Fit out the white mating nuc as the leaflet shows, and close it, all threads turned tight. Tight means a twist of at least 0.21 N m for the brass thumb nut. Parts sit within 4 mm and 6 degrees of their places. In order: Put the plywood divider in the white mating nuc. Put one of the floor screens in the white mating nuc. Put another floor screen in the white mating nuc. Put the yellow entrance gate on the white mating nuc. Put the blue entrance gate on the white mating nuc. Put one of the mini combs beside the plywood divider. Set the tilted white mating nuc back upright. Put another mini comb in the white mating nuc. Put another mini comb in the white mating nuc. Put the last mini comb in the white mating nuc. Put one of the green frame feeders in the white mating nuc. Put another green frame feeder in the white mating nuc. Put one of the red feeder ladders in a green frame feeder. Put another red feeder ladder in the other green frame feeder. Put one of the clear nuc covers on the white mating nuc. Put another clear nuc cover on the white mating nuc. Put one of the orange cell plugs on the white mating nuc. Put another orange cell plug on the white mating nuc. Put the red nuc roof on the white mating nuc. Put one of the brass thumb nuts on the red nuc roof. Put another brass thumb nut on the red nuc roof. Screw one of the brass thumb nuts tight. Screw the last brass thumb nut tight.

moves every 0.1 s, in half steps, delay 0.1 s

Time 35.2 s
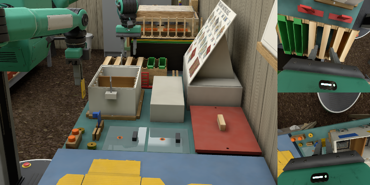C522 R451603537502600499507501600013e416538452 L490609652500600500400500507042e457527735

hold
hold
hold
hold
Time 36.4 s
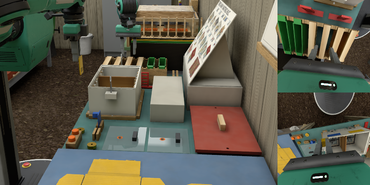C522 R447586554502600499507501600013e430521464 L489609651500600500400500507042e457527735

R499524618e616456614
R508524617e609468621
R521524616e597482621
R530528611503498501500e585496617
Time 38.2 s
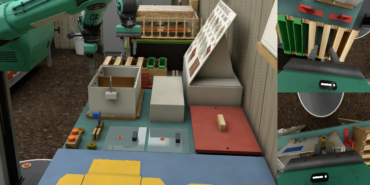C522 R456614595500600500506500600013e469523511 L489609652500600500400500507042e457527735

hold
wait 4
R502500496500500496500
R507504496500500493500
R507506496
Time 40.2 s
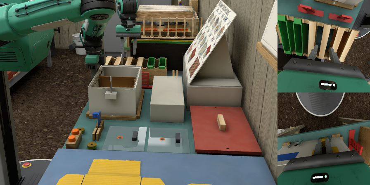C522 R457625594501600500507500600013e472531512 L489609652500600500400500507042e457527735

hold
R499500498
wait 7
R499498498500500500515
hold
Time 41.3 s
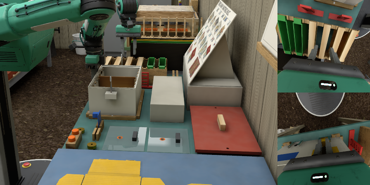C522 R457625594501600500507500600025e472531512 L489609652500600500400500507042e457527735

hold
hold
R497496499
R497484499
R499462498
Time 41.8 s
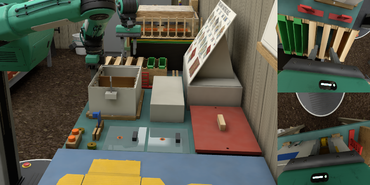C522 R457623594501600500507500600028e472530511 L489609652500600500400500507042e457527735

R500430496
R495406489500500500507
R492396467e453444446
R491408442e442452423
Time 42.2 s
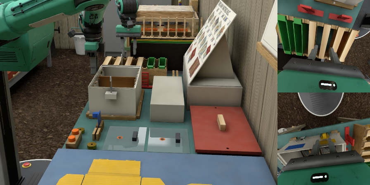C522 R457606591501600500507500600035e465520504 L489609652500600500400500507042e457527735

R487448412e435482401
R485488390499500498500e430514385
R490510380e422532379
R497514380e411540381
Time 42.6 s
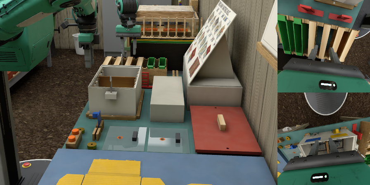C522 R455600570502600500507500600035e450520481 L489609652500600500400500507042e457527735

R507516381499502498500e401546387
R513516380e393552397
R522516382499500498500e392554411
R528518385e397556427
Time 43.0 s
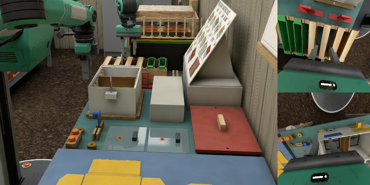C522 R458604545503600500507499600035e427531459 L489609651500600500400500507042e457527735

R534522386e404552441
R536530394
R530550419
R519564446
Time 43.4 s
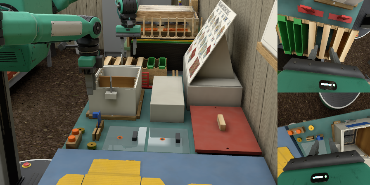C522 R464610524502600501507499600035e410542449 L489609651500600500400500507042e457527735

R511550475
R502526492498500497500
R498510501
hold
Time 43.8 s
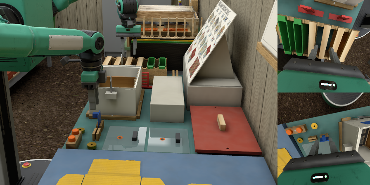C522 R466618520504600500507500600035e409545448 L489609651500600500400500507042e457527735

hold
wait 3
R499498503
hold
hold
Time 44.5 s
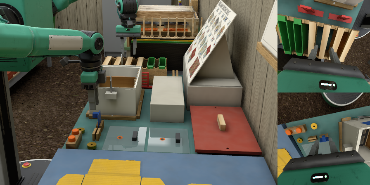C522 R466618521504600500507500600035e409545448 L489609651500600500400500507042e457527735

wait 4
R498508501
R498518501
R498530501
R498538501500498500500
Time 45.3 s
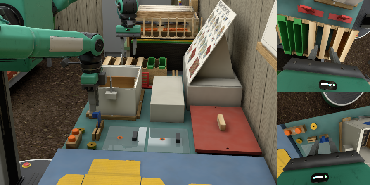C522 R466621521504600500507500600035e410546448 L489609651500600500400500507042e457527735

R497530499e512500504
R500516500
R500504500
hold
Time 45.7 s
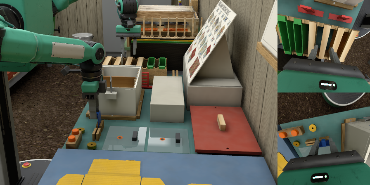C522 R466627521504600500506500600035e412546449 L489609651500600500400500507042e457527735

hold
R498498501500500500465
hold
hold
